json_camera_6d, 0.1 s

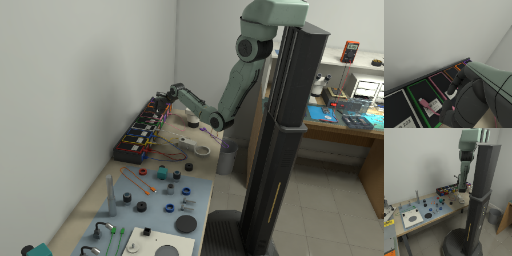R -223 -86 1794, -38 84 38, -32 -51 80, 5, tips 22 39 128, 24 74 131, 8 52 90, -14 48 79. Base. Camera 1745, 6 -85 -52
{"arm": {"position": [-0.223, -0.086, 1.794], "rotation": [-0.869, -0.177, -0.463, -0.322, -0.507, 0.799], "gripper": 0.005, "thumb": [0.022, 0.039, 0.128], "index": [0.024, 0.074, 0.131], "middle": [0.008, 0.052, 0.090], "ring": [-0.014, 0.048, 0.079]}, "base": [0.000, 0.000, 0.000]}

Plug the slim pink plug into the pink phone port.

{"arm": {"position": [-0.231, -0.071, 1.789], "rotation": [-0.867, -0.181, -0.465, -0.323, -0.506, 0.800], "gripper": 0.005, "thumb": [0.022, 0.038, 0.129], "index": [0.023, 0.074, 0.131], "middle": [0.008, 0.052, 0.089], "ring": [-0.014, 0.048, 0.079]}, "base": [0.000, 0.000, 0.000]}
